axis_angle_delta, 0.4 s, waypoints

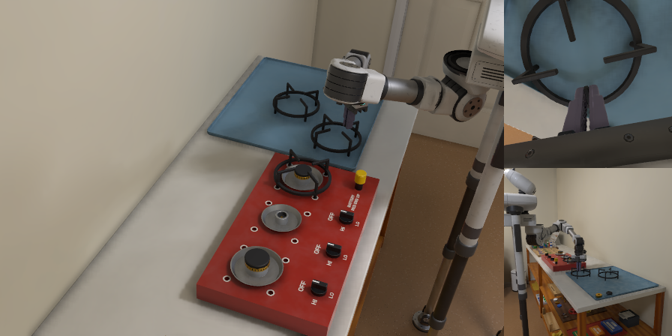R 544 -121 69, 0 0 -100, 73 -68 0, 6. Base. Camera 280 1518 1164, 26 -74 -62, -93 -36 4

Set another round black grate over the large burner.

position: 0.1 0.9 8.7; rotation: -0.34 -0.25 -0.90 0.1; gripper: 0.0
base: 0.0 0.0 0.0
